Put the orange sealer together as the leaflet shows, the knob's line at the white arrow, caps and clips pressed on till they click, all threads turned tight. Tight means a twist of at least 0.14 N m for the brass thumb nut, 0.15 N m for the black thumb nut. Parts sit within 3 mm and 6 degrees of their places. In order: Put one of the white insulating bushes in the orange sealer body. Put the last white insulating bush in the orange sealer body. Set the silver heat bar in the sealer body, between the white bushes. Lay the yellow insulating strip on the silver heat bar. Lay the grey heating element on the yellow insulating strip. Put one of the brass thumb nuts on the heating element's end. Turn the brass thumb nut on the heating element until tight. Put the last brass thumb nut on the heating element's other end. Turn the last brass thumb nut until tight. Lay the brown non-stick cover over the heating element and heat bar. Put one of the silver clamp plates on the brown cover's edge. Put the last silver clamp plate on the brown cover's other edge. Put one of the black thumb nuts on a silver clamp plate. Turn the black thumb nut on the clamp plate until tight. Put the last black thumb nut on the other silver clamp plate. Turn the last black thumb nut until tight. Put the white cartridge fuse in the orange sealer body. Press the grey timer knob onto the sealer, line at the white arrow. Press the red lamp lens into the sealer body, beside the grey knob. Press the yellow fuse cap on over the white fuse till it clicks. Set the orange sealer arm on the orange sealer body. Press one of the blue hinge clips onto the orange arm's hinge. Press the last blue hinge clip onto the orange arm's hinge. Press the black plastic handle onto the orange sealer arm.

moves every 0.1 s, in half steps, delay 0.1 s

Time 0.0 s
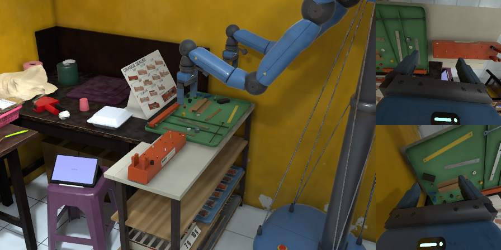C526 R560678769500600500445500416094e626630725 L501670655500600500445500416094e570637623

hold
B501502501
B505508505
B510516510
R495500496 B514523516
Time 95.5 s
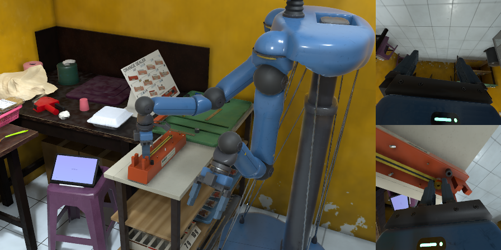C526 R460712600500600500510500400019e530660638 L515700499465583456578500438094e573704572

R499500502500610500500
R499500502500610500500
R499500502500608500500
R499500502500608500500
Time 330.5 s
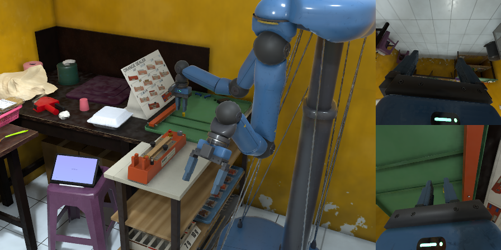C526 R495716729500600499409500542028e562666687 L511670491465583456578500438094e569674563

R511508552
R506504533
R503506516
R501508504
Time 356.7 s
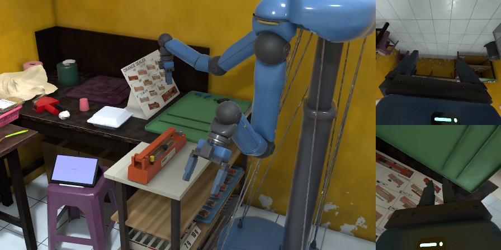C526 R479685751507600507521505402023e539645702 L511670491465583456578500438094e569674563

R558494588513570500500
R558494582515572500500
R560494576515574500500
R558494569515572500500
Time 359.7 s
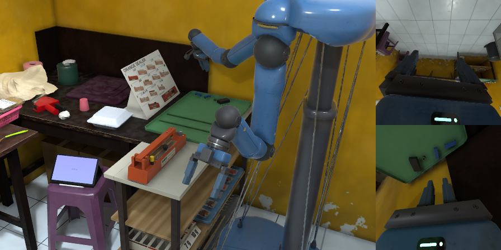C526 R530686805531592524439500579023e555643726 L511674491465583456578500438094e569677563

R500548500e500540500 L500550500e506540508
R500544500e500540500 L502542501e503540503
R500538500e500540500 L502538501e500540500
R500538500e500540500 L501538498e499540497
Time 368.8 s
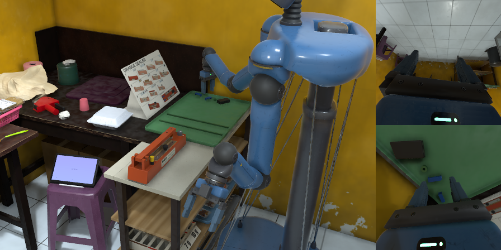C526 R532717799500600500421500438055e566678729 L511705491465583456578500438094e569709563

hold
hold
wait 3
R506518506
R508534513
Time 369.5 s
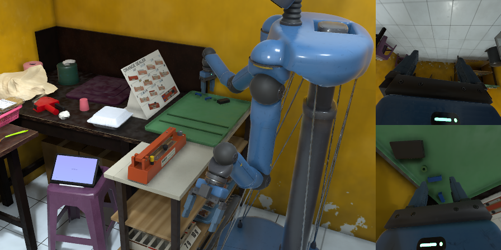C526 R532718799500600500421500438055e566678729 L511705491465583456578500438094e569709563

R508538513497500501500
R505532510
R503526505
R502520501
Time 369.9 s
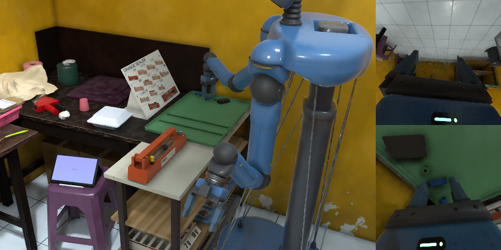C526 R534726802500600499421499438055e567677730 L511705491465582456578500438094e569709563

R500510500
R500502500
hold
R500500500500500500460
R500500500500500500460
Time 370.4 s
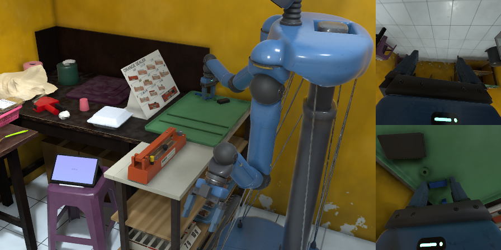C526 R534728802500600499421499438055e567677729 L511705491465583456578500438094e569709563

R500498500500500500460
hold
R500500500500500500460
R500500500500500500490
R500500500500500500490
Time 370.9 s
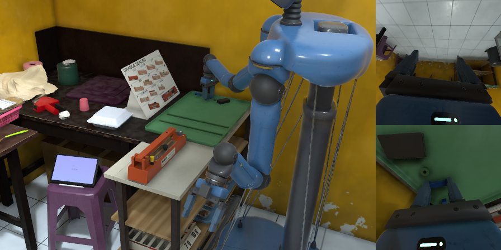C526 R534728802500600499421499438042e567677730 L511705491465583456578500438094e569709563

R500500500500500500490
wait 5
R498478499
R490454497502500501500
R461444485501498503500
R431448472501494504500
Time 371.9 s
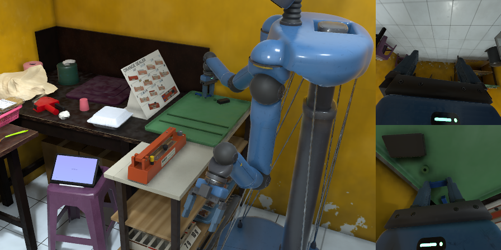C526 R533723802499600500421500438042e566677730 L511705491465582456578500438094e569709563

R414456462502492507500
R407466456502494507500
R405474449502494507500
R406478445502492507500
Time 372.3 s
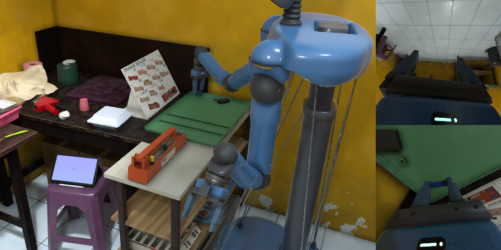C526 R515713794495600501424497435042e558675727 L511705491465583456578500438094e569709563

R409482442501494504500
R413484438501494504500
R416484435503494505500
R418486430501494504500
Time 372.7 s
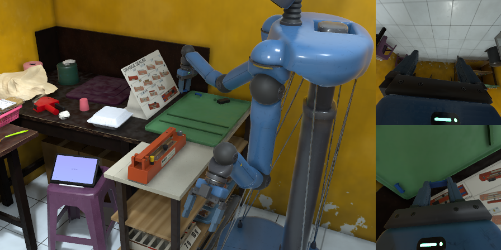C526 R495709781491600502428495431042e549675721 L511705491465583456578500438094e569709563

R421488426501494504500
R423488425501494504500
R427488420501496503500
R430488417501496503500
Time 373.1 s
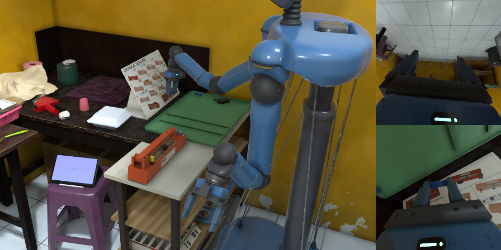C526 R477706765488599503431494428042e541674713 L511705491465583456578500438094e569709563

R435490414501494503500
R438492411501494503500
R441492410499496502500
R445492409499496502500
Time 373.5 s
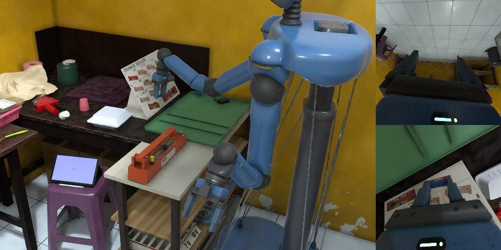C526 R462704745487599504434494425042e534674704 L511705491465583456578500438094e569709563

R448492406499494502500
R451492403
R456492400502496501500
R461492399502494501500
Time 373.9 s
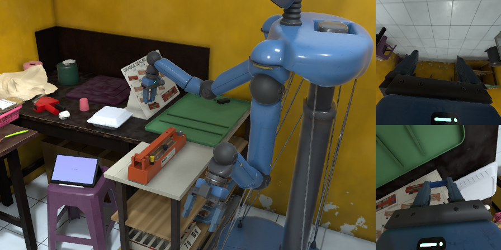C526 R450703724486599503436494423042e528673694 L511705491465583456578500438094e569709563

R465492399
R470492398500496500500
R472494397500494500500
R475494393498494499500
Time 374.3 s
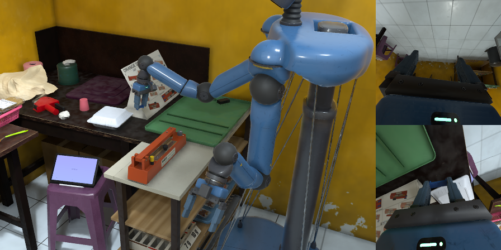C526 R442701702486599504439495421042e523672683 L511705491465583456578500438094e569709563

R482494393499496497500
R485492395501496498500
R488492393501494498500
R492494393499494497500
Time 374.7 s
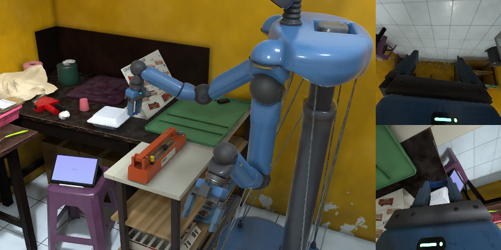C526 R437700678487599504442495419042e520670671 L510705491465583456578500438094e569709563

R497494392499494497500
R501494391499494497500
R505492392499494497500
R509494392499494497500
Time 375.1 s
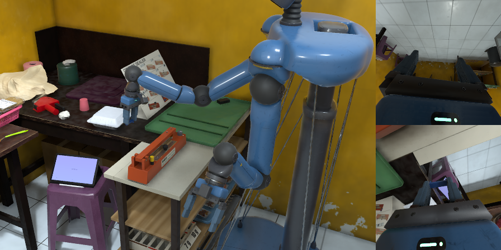C526 R436699654489599503446496416042e518667659 L511705491465583456578500438094e569709563

R514494391499494496500
R516494392499494496500
R520494393499494496500
R523494394497494495500
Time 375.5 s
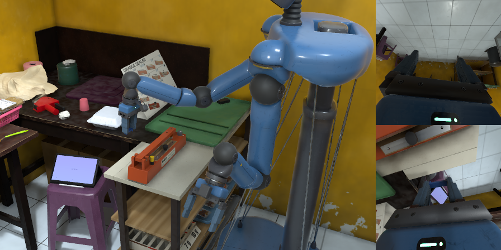C526 R439697629492600502450498414042e518663647 L511705491465583456578500438094e569709563

R529494396498492493500
R530496398498492493500
R529498410498492493500
R528498427496494494500
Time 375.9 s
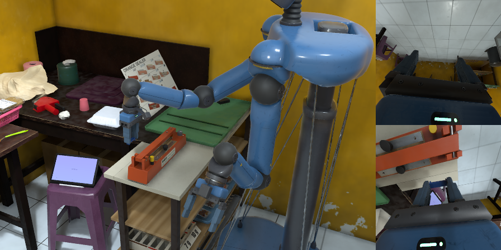C526 R445697606496600501454500411042e519657635 L511705491465583456578500438094e569709563

R521500446497496495500
R513504464499496497500
R507508483
R503512497
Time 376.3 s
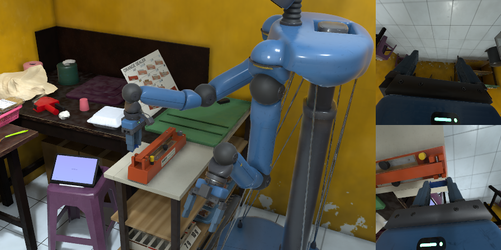C526 R449697593500600500458500409042e520653629 L511705490465583456578500438094e569709563

R499510502
R499508502
R500506500
R500504500
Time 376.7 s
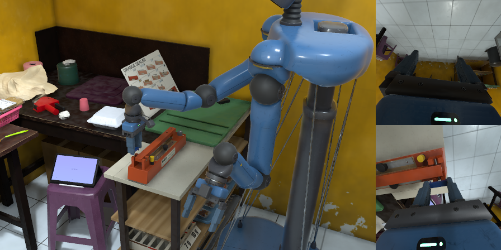C526 R450699593500600500458500409042e520654629 L511705491465583456578500438094e569709563

R500502500
R500502500
hold
hold
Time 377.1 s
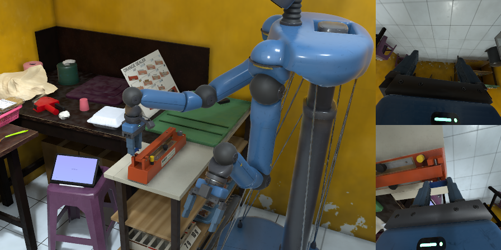C526 R450700593500600500458500409042e520654629 L511705490465583456578500438094e569709563

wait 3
R501502498
R501506496
R503508497
R503510499
